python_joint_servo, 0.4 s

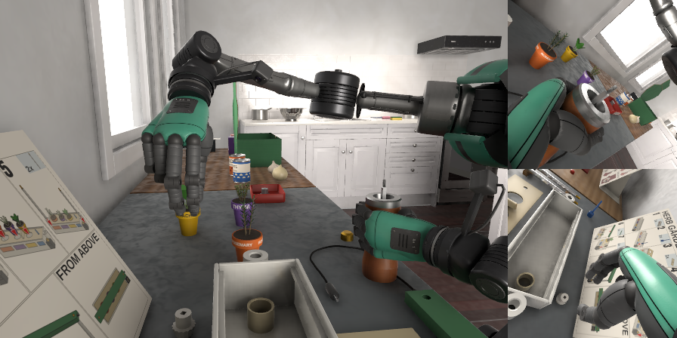R joints 112 40 -88 66 120 -71 -46, 643 -153 176, 2 4 -100, 33 94 5, 39, tips 15 20 124, 24 74 126, 6 74 126, -10 40 66, -21 39 60. L joints 20 12 -54 121 45 -31 60, 311 -226 106, -38 -92 -4, -93 38 0, 9, tips 16 -33 122, 21 -62 124, 4 -53 123, -12 -59 122, -27 -64 109. Torso joints 164. Base. Camera 676 266 299, -26 -94 -20, -96 27 -1
right.servo_j([1.949, 0.690, -1.528, 1.152, 2.103, -1.236, -0.807])
right.gripper.move(0.039)
right.move_thumb(0.015, 0.020, 0.124)
right.move_index(0.024, 0.074, 0.126)
right.move_middle(0.006, 0.074, 0.126)
right.move_ring(-0.010, 0.040, 0.066)
right.move_little(-0.021, 0.039, 0.060)
left.servo_j([0.341, 0.201, -0.936, 2.120, 0.789, -0.547, 1.049])
left.gripper.move(0.009)
left.move_thumb(0.016, -0.033, 0.122)
left.move_index(0.021, -0.062, 0.124)
left.move_middle(0.004, -0.053, 0.123)
left.move_ring(-0.012, -0.059, 0.122)
left.move_little(-0.027, -0.064, 0.109)
torso.move(0.164)
base.move(0.000, 0.000, 0.000)

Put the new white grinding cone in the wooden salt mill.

right.servo_j([1.948, 0.690, -1.527, 1.151, 2.104, -1.237, -0.809])
right.gripper.move(0.040)
right.move_middle(0.006, 0.075, 0.126)
left.servo_j([0.319, 0.184, -0.968, 2.120, 0.767, -0.552, 1.049])
left.gripper.move(0.000)
left.move_thumb(0.016, -0.050, 0.117)
left.move_index(0.022, -0.056, 0.123)
left.move_little(-0.028, -0.060, 0.108)
base.move(0.011, 0.000, 0.029)
